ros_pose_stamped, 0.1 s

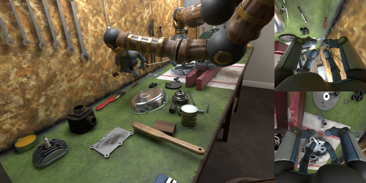R 631 -308 114, 0 1 -100, 88 -47 0, 49, tips 0 -34 179, 35 0 179, 0 35 179, -35 0 179. L 779 -25 141, 23 -69 -69, 75 57 -32, 38, tips 0 29 179, 29 0 179, 0 -29 179, -28 0 179. Camera 217 641 387, 59 -70 -41, -79 -61 -10
right_pose: {position: {x: 0.6307, y: -0.3076, z: 0.1140}, orientation: {x: -0.857, y: -0.516, z: -0.002, w: 0.002}}
right_gripper: {position: 0.0494}
right_thumb: {thumb_x: 0.0000, thumb_y: -0.0344, thumb_z: 0.1788}
right_index: {index_x: 0.0345, index_y: 0.0000, index_z: 0.1787}
right_middle: {middle_x: 0.0000, middle_y: 0.0346, middle_z: 0.1787}
right_ring: {ring_x: -0.0345, ring_y: 0.0000, ring_z: 0.1787}
left_pose: {position: {x: 0.7789, y: -0.0251, z: 0.1410}, orientation: {x: 0.354, y: 0.848, z: -0.296, w: 0.261}}
left_gripper: {position: 0.0376}
left_thumb: {thumb_x: 0.0000, thumb_y: 0.0285, thumb_z: 0.1789}
left_index: {index_x: 0.0286, index_y: 0.0001, index_z: 0.1788}
left_middle: {middle_x: 0.0002, middle_y: -0.0286, middle_z: 0.1787}
left_ring: {ring_x: -0.0285, ring_y: 0.0002, ring_z: 0.1789}

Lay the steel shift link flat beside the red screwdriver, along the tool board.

right_pose: {position: {x: 0.6361, y: -0.2927, z: 0.0803}, orientation: {x: -0.829, y: -0.560, z: 0.000, w: -0.001}}
right_gripper: {position: 0.0491}
right_thumb: {thumb_x: 0.0000, thumb_y: -0.0340, thumb_z: 0.1786}
right_index: {index_x: 0.0349, index_y: 0.0000, index_z: 0.1788}
right_middle: {middle_x: 0.0000, middle_y: 0.0349, middle_z: 0.1788}
right_ring: {ring_x: -0.0349, ring_y: 0.0000, ring_z: 0.1788}
left_pose: {position: {x: 0.7503, y: -0.0052, z: 0.1796}, orientation: {x: 0.367, y: 0.834, z: -0.288, w: 0.295}}
left_thumb: {thumb_x: 0.0000, thumb_y: 0.0286, thumb_z: 0.1789}
left_index: {index_x: 0.0291, index_y: 0.0005, index_z: 0.1784}
left_middle: {middle_x: 0.0002, middle_y: -0.0287, middle_z: 0.1786}
left_ring: {ring_x: -0.0286, ring_y: 0.0002, ring_z: 0.1788}
